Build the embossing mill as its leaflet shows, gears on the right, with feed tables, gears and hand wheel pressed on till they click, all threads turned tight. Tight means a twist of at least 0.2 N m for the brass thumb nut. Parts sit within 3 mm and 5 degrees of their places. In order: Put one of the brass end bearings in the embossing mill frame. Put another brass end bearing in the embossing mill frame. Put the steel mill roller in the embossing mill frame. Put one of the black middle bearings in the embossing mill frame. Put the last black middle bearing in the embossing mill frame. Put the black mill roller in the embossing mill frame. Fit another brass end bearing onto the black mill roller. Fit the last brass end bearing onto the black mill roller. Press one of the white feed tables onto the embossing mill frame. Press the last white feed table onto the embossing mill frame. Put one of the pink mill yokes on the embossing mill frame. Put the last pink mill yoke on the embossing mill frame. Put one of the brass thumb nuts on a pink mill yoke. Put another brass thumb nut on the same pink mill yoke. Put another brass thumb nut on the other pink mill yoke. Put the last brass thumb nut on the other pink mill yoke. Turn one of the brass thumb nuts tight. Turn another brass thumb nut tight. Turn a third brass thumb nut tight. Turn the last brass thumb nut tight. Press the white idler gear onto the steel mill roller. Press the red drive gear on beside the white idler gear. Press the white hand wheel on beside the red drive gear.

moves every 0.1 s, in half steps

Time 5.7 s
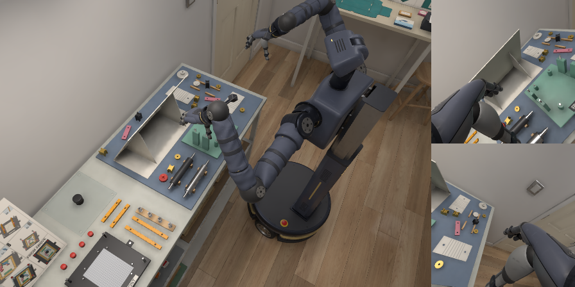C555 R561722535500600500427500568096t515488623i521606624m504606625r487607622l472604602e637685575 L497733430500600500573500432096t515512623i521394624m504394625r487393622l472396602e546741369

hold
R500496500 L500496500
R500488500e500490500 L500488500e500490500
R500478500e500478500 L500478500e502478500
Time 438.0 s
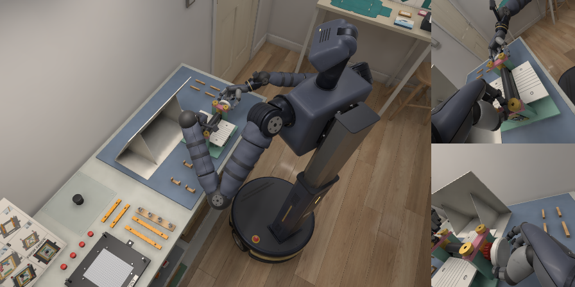C555 R529776501458551425413499549036t513515624i512589624m506545563r490543556l478542551e649762533 L499764450498600500467499406000t513459623i522454621m506455563r489457556l478458551e517757369

Rt500499500i500502500 L497500505t501515501i495479505m500501510r501502506l501501504
Rt500499500i500504500 L497484505t501519502i496475505r500502509l501502507
Rt499498500i499504500 L502470512t501517502i496476504m500500506r500502508
Rt500489499i501507500m500499503r500499502l500499501 L510462524502502499500t500507501i497489501m500500503l500501504
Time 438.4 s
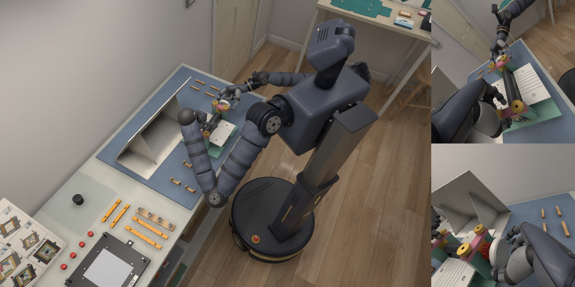C555 R528776501458551425413500549042t514512624i512592624m506545563r490543556l478542551e649762533 L498762451500600500467500406014t514474624i517433625m506456572r490459563l479460557e514756370

Rt501484499i502507501m500499507r500499504l500499503 L520464542500504500500t501501500i499499500
Rt501489500i502502501m500499508r500497505l501497504 L528472558500506500500i500503500
Rt501497500i502496501m500500506r500499506l501499505 L536480574500506500500
Ri501495501m500500504 L540484586502506499500t500499500i500502500
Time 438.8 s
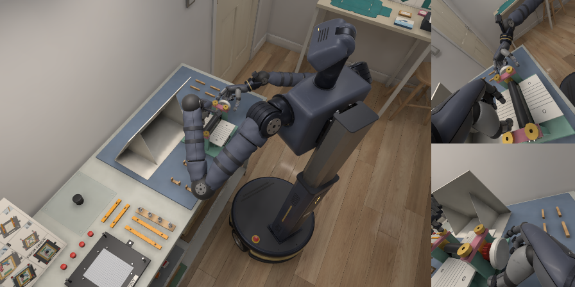C555 R528776501458551425413500549057t515498624i514597625m506543571r490540562l479539555e649762533 L504755463500600499463499407019t514477624i516429626m506456574r490460566l478461559e501748376

Rm500500503r500501503l500500503 L542488587502506499500
Ri500498500r500500502 L541492583502506499500i499501500e436456568
R504500505i500499500r500500502l500500502 L540496581502506499500e456494589
R511498520t500500501 L543500589502506499500t501500500e476532616
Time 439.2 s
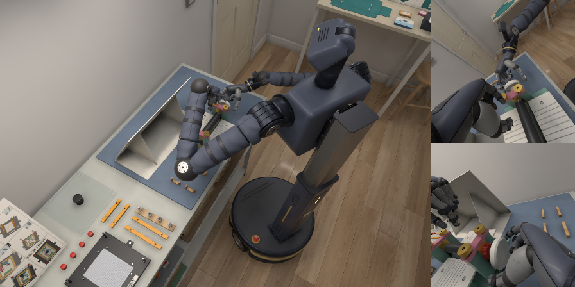C555 R528776501458551425413500549053t515500624i515593625m506543574r490540565l479539558e650762533 L513753481500600499459499409018t514476624i515430626m506456574r490460566l478461559e487740391

R523494537504500499500 L545504597502506499500i500501500e491548630
R538492549509500495500 L547508600502508499500e506544629
R550492553516500490500t500501500 L547510596502508499500
R555490549525498485500 L545512588502506499500
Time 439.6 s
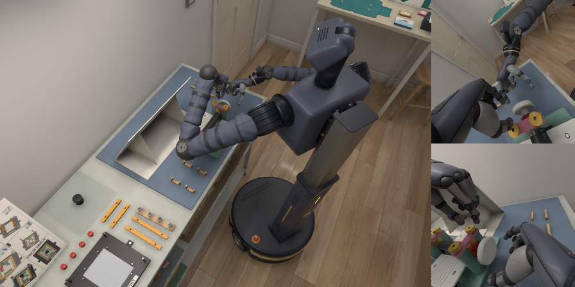C555 R534775509459555427413500549054t515500625i515593625m506543574r490541566l479539559e656757537 L521754499500600499455499411018t515476624i515430626m506456574r490460566l478461559e487748418

R555492543530498483500 L541512577502506499500
R554492541532500481500 L528510558
R556494540532500481500 L517508537503502501500
R556492540532500483500 L508504516
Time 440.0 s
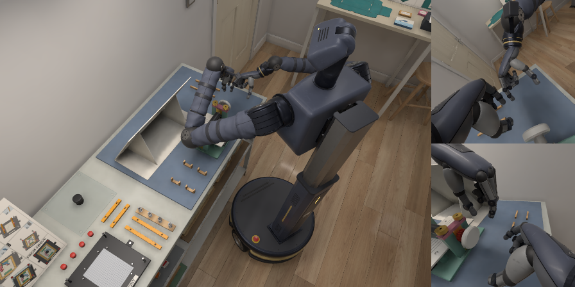C555 R546774520467574441413500549053t515501625i515593625m506543574r490541566l479539559e664749543 L528756514500600499451499413018t515476624i515430626m506456574r490460566l478461559e490751433

R555492538532500483500
R553492539530500482500
R554494541530498482500
R554496541532498481500
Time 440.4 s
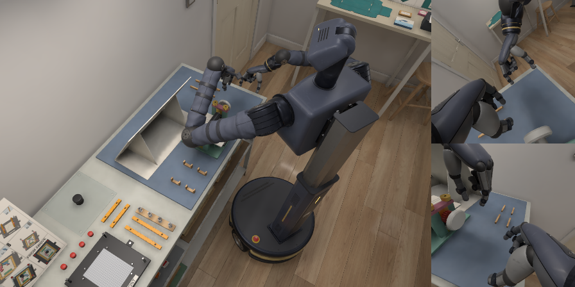C555 R560773530479590463413500549053t515501625i515593625m506543574r490541566l479539559e671741546 L529756515500600500451500413018t515476624i515430626m506456574r490460566l478461559e491751433

R554496541532500481500
R553494539530500482500
R553494539530500482500e526466508
R551496538530500483500
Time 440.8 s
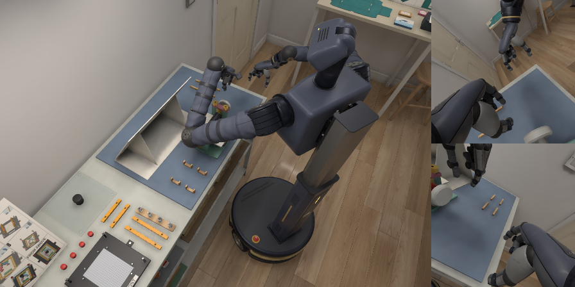C555 R572772540492598484413501549053t515501625i515593625m506543574r490541566l479539559e677734548 L529757515500600500451500413018t515476624i515430626m506456574r490460566l478461559e491751433

R545496533526500485500
R533498523519498487500
R520498514512498492500
R508500506
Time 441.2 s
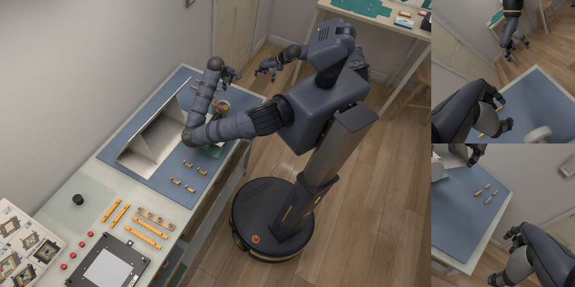C555 R580771546501600499413501549053t515501625i515593625m506543574r490541566l479539559e680731548 L529757515500600500451500413018t515476624i515430626m506456574r490460566l478461559e491751433

hold
R500500500
hold
hold
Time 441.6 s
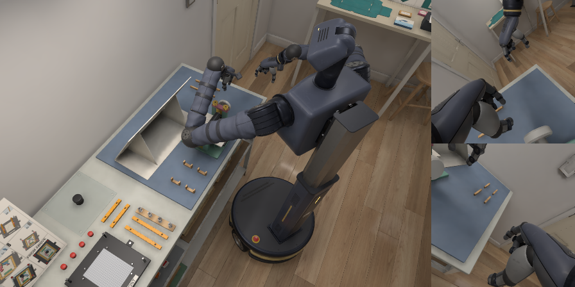C555 R580771546501600500413501549053t515501625i515593625m506543574r490541566l479539559e681731548 L529757515500600500451500413018t515476624i515430626m506456574r490460566l478461559e491751433

R500500500
hold
hold
hold
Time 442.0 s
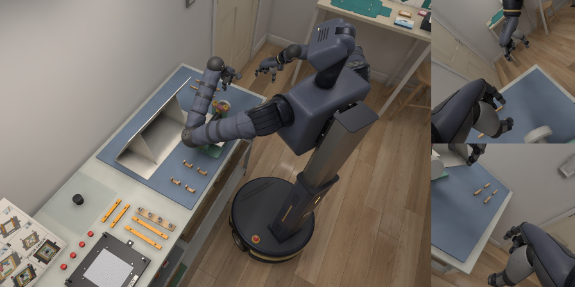C555 R580771546501600500413501549053t515501625i515593625m506543574r490541566l479539559e681731548 L529757515500600500451500413018t515476624i515430626m506456574r490460566l478461559e491751433

done
